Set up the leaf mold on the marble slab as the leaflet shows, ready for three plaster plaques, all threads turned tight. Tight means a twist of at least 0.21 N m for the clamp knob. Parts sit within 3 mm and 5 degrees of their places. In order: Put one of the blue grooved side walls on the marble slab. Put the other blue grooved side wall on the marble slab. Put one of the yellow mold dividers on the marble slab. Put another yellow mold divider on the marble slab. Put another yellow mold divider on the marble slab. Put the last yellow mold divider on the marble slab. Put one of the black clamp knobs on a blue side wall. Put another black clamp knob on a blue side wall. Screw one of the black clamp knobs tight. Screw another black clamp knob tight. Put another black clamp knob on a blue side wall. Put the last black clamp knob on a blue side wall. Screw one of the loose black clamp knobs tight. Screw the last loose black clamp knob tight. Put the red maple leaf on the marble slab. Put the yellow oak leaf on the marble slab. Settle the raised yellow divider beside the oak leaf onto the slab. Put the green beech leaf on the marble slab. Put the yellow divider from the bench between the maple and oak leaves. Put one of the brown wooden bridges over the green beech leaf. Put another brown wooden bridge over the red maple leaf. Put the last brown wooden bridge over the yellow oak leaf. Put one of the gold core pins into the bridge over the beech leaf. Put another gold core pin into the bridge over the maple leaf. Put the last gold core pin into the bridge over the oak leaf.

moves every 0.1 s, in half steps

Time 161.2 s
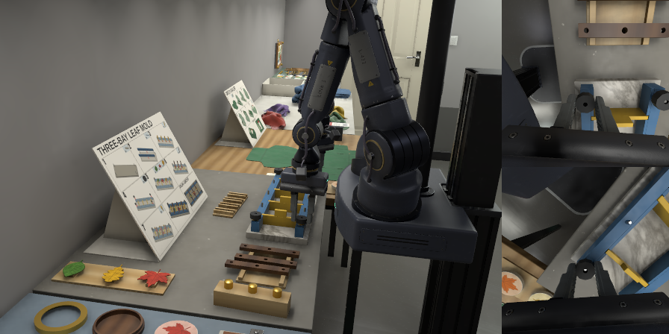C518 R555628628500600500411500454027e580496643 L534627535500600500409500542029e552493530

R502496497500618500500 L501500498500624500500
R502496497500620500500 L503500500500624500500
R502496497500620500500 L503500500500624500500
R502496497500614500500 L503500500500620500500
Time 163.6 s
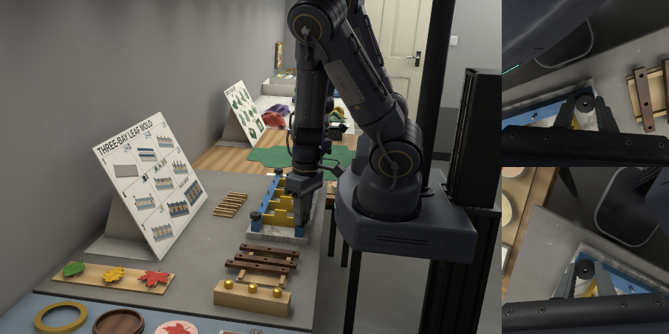C518 R555628628500600500527500404027e565493615 L534628535500600500439500421036e530502495

R504496498502532501500
hold
R504496498500502500500
hold
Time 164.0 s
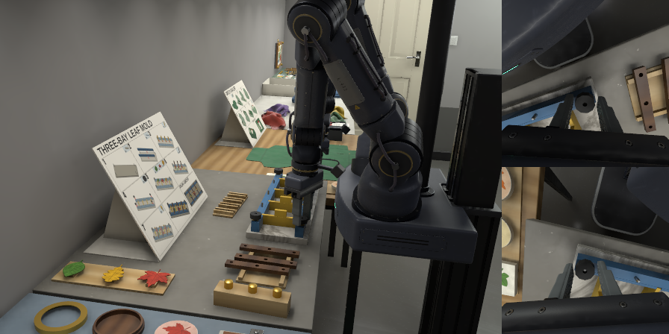C518 R555627628500600500512500401036e565492614 L534628535500600500439500421036e529502495

hold
hold
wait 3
R502500501
hold
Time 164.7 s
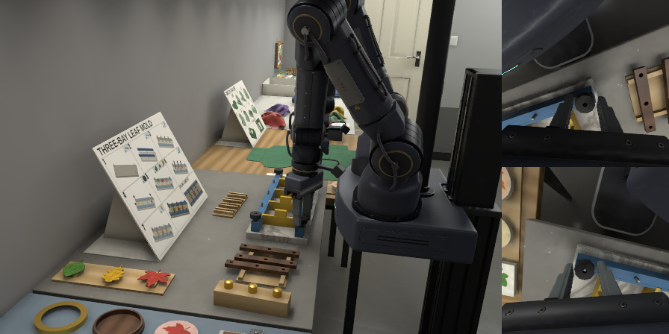C518 R555627628500600500513500401036e565492614 L534628535500600500439500421036e529502495

hold
R501500498
hold
R503500500500492500500 L502498501500492500500
R503498500500454500500 L502498501500452500500
R502498501500412500500 L501498498500408500500
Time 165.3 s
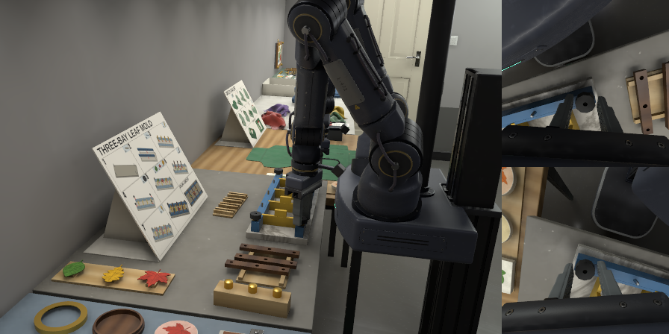C518 R555628628500600500525500403036e565493615 L534628535500600500450500414036e530502496

R502500501500390500500 L501500498499384502500
R500500500500384500500 L503500500499376502500
R501498498500382500500 L502498501500374500500
R501498498500382500500 L503498500502374501500
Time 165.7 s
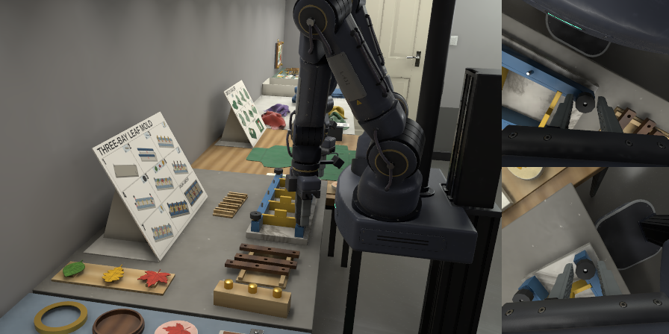C518 R555628628500600500587500450036e568492620 L534628535500600500531500405036e533499501

R503498500500384500500 L501498498502376501500
R502500501500386500500 L503500500500378500500
R503500500500386500500 L503500500500378500500
R501500498500384500500 L503500500500374500500
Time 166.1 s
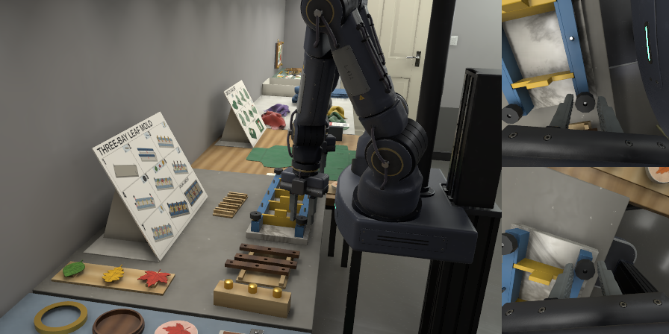C518 R555628628500600500598500520036e570492624 L534628535500600500588500453036e537496507

R501498498500384500500 L501498498500376500500
R503498500500384500500 L501498498500376500500
R503498500500386500500 L501500498500378500500
R503500500500386500500 L503500500500378500500
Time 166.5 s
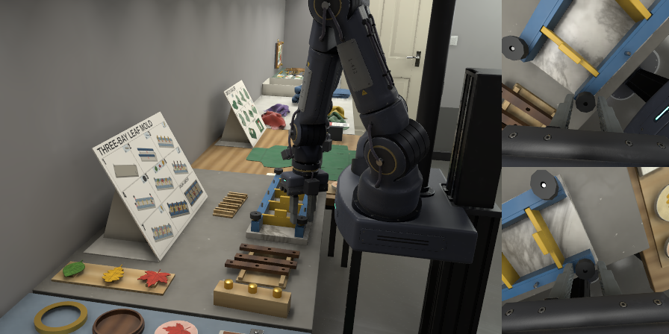C518 R555628628500600500543500590036e573493629 L534628535500600500588500548036e542494514

R501500498500384500500 L502500501500376500500
R500498500500386500500 L501498498500378500500
R500498500500384500500 L501498498500376500500
R501498498502386501500 L501500498502378501500
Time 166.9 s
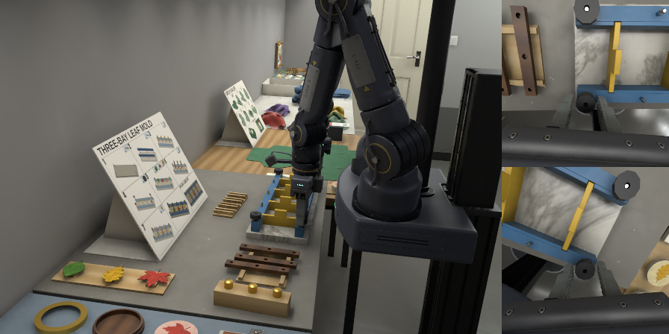C518 R555628628500600500462500593036e576494635 L534628535500600500519500598036e546493521

R503500500502386501500 L503500500502378501500
R501498498500384500500 L501500498500378500500
R501498498500384500500 L503498500500378500500
R501498498500382500500 L501498498500376500500
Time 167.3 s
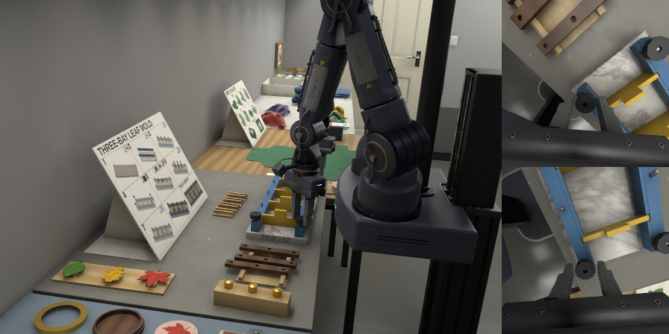C518 R555628628500600500407500536036e578495640 L534628536500600500438500578036e550493527

R504500498500384500500 L502500497502376501500
R503500500500384500500 L501500498502384501464
R501500498500382500500 L501500498500420500500
R501498498500390500464 L503498500500464500500
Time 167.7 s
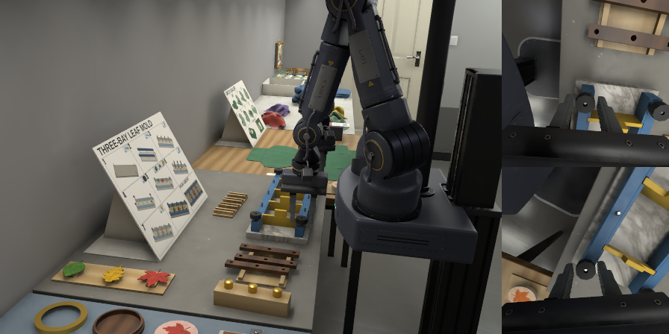C518 R555628628500600500410500456036e580496643 L534628535500600500401500513036e553493532

R501498498502426501500
R501498498502464501500
hold
hold
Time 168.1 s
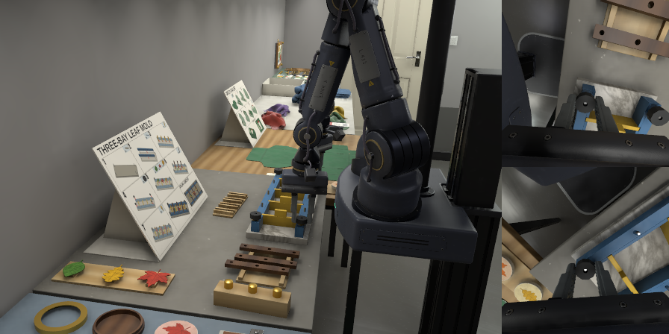C518 R555628628500600500431500428028e580497644 L534628535500600500400500509028e553493532

hold
hold
hold
R503498500500546500500 L501500498500548500500
R503500500500592500500 L501500498500598500500
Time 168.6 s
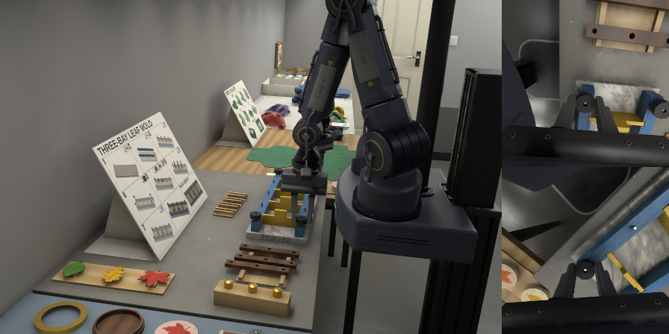C518 R555628628500600500418500443028e580497644 L534628535500600500405500530028e553493532

R503500500500614500500 L501500498500622500500
R503500500500618500500 L501500498500624500500
R503500500500618500500 L501500498500624500500
R503500500500616500500 L501500498500622500500
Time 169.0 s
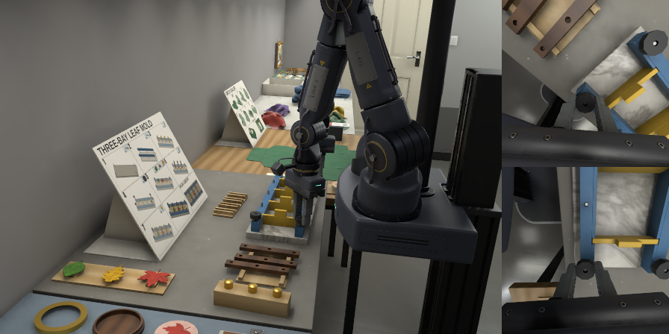C518 R555628628500600500403500522028e578495641 L534628535500600500463500593028e549493526

R501500498500616500500 L501500498500622500500
R501500498500616500500 L501500498500622500500
R501500498500616500500 L501500498500622500500
R503500500500618500500 L501500498500624500500
